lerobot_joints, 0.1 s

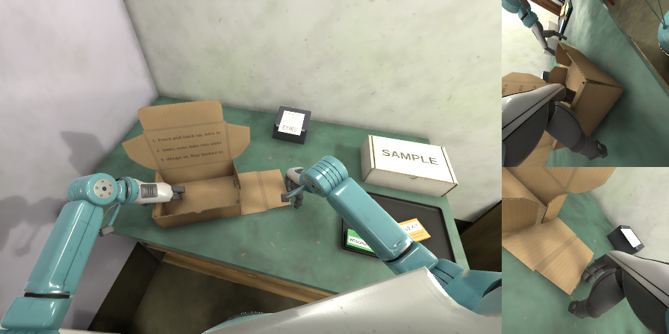R joints 7 23 -19 109 9 -77 30, 421 -235 18, -12 1 -99, 99 -8 -13, 49, tips 15 14 124, 20 78 125, 4 79 125. L joints 24 15 -21 84 45 -67 -85, 511 145 25, 45 9 -89, -1 99 10, 80, tips 15 1 124, 21 -94 126, 4 -95 126. Torso joints 406. Base. Head -15 52. Camera 109 -19 616, 60 -16 -79, -26 -97 0
{"right_j1.pos": 7.1, "right_j2.pos": 23.3, "right_j3.pos": -19.3, "right_j4.pos": 108.6, "right_j5.pos": 9.0, "right_j6.pos": -77.1, "right_j7.pos": 29.9, "right_grip.pos": 51, "right_thumb_x.pos": 15.2, "right_thumb_y.pos": 14.3, "right_thumb_z.pos": 124.3, "right_index_x.pos": 20.1, "right_index_y.pos": 77.6, "right_index_z.pos": 125.1, "right_middle_x.pos": 4.3, "right_middle_y.pos": 79.4, "right_middle_z.pos": 125.0, "left_j1.pos": 23.9, "left_j2.pos": 15.0, "left_j3.pos": -20.6, "left_j4.pos": 84.4, "left_j5.pos": 45.2, "left_j6.pos": -67.2, "left_j7.pos": -84.6, "left_grip.pos": 83, "left_thumb_x.pos": 15.2, "left_thumb_y.pos": 0.9, "left_thumb_z.pos": 124.4, "left_index_x.pos": 20.9, "left_index_y.pos": -93.5, "left_index_z.pos": 126.2, "left_middle_x.pos": 4.2, "left_middle_y.pos": -94.5, "left_middle_z.pos": 125.5, "t1.pos": 405.7, "forward.pos": 0.0, "left.pos": 0.0, "turn_left.pos": 0.0, "pan.pos": -14.9, "tilt.pos": 51.9}

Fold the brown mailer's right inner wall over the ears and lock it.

{"right_j1.pos": 7.5, "right_j2.pos": 22.9, "right_j3.pos": -19.0, "right_j4.pos": 109.5, "right_j5.pos": 10.3, "right_j6.pos": -78.7, "right_j7.pos": 29.9, "right_grip.pos": 52, "right_thumb_x.pos": 15.2, "right_thumb_y.pos": 13.4, "right_thumb_z.pos": 124.3, "right_index_x.pos": 22.1, "right_index_y.pos": 80.6, "right_index_z.pos": 125.0, "right_middle_x.pos": 4.2, "right_middle_y.pos": 79.9, "right_middle_z.pos": 125.1, "left_j1.pos": 24.0, "left_j2.pos": 14.8, "left_j3.pos": -21.3, "left_j4.pos": 83.5, "left_j5.pos": 44.0, "left_j6.pos": -67.1, "left_j7.pos": -84.5, "left_grip.pos": 85, "left_thumb_x.pos": 15.3, "left_thumb_y.pos": 0.8, "left_thumb_z.pos": 124.4, "left_index_x.pos": 24.0, "left_index_y.pos": -96.9, "left_index_z.pos": 125.9, "left_middle_x.pos": 4.2, "left_middle_y.pos": -94.7, "left_middle_z.pos": 125.5, "t1.pos": 405.2, "forward.pos": 0.0, "left.pos": 0.1, "turn_left.pos": 0.0, "pan.pos": -14.9, "tilt.pos": 52.0}
